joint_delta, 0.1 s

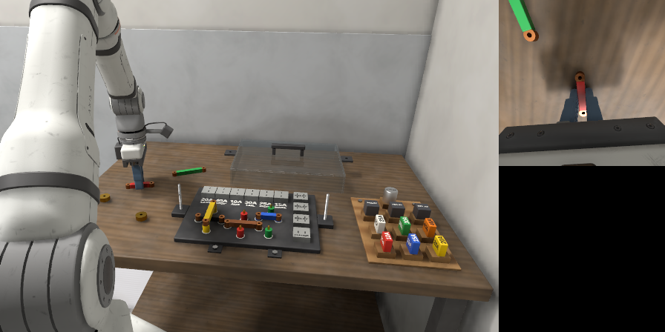R joints -36 37 100 -1 42 89, 504 324 11, 1 -1 -100, -80 -61 0, 11. Torso joints 469. Base. Camera -94 -317 458, 80 42 -43, 47 -88 1

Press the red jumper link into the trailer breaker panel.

R500498500500502500489 B500500500
